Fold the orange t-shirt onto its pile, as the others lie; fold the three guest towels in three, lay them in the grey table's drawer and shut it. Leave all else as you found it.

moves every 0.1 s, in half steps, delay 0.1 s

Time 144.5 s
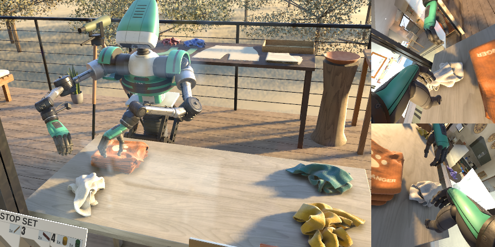C526 R359698589499599485576491436044t515517624i521576625m504576625r488577622l472580609e337658692 L412692572492596474595515526043t515482624i521424625m504424625r488423622l472421609e497675644

R496514480494486506500 L458500482492498503500
R498510488497492503500 L471500489
R498504494498496501500 L485498494
R497502499498498501500 L497500499498500501500
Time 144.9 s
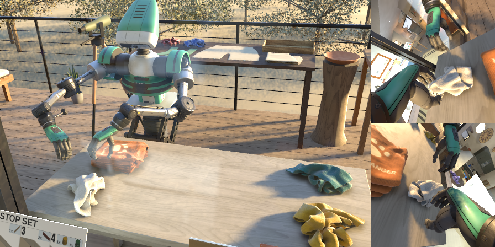C526 R358701585498598482581491442044t515517624i521576625m504576625r488577622l472580609e341658688 L405692569491595471595517527043t515482624i521424625m504424625r488423622l472421609e490674643

R500500500
hold
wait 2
R498498501
hold
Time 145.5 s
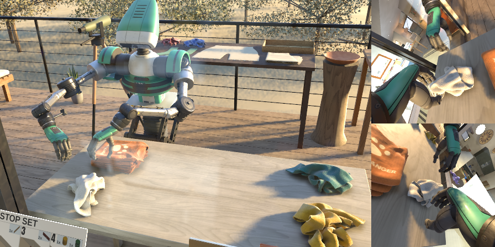C526 R358701585498598481581491442044t515517624i521576625m504576625r488577622l472580609e341658688 L405692569491595471595517527043t515482624i521424625m504424625r488423622l472421609e491674643

hold
R500498500
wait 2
R508502499500502500500t500505500i500495500m500495500r500495500l501496500 L504498499
R517504501499504498500t501510499m500498500l501494500 L508498497
